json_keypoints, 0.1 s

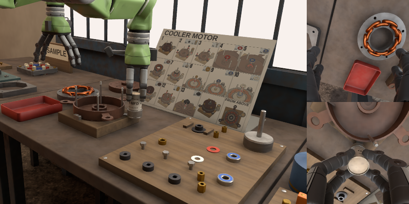R 583 40 75, 0 1 -100, 65 76 1, 11, tips 20 -12 146, 18 15 146, -18 13 146, -18 -13 145. L 528 405 125, 0 0 -100, 48 -88 0, 126, tips 18 74 147, 18 -74 147, -18 -74 147, -18 74 147. Base. Camera 62 -554 307, 67 68 -30, 72 -69 6
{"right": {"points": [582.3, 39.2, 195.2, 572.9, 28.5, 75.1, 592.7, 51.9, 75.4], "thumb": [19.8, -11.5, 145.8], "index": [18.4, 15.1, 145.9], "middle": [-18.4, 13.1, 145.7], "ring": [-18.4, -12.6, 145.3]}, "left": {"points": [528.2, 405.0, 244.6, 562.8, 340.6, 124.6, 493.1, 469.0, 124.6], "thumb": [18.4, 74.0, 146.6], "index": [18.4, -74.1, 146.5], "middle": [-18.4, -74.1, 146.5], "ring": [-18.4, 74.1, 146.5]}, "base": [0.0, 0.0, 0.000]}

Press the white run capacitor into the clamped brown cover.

{"right": {"points": [582.0, 39.0, 187.1, 575.6, 32.5, 67.1, 588.5, 47.8, 67.2], "thumb": [16.7, 17.1, 128.9], "index": [20.4, -25.7, 119.0], "middle": [-16.4, -24.9, 119.7], "ring": [-16.4, 25.4, 120.4]}, "left": {"points": [529.0, 405.3, 244.1, 563.5, 340.8, 124.1, 493.7, 469.2, 124.0]}}
